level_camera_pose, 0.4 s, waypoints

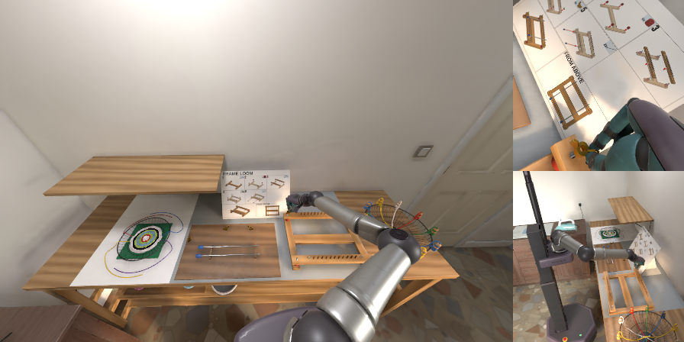R 197 791 668, -3 100 9, -58 -9 81, 0, tips 15 37 124, 17 51 125, 6 44 65, -10 42 57, -22 41 52. Base. Camera 888, 0 60 80, 100 0 0
R549698417497600509442491581000t500500500i500500500m500500500r500500500l500500500 B500500500

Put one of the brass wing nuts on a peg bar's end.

R549699417497600508441491580000t501509498i501496498r500499500
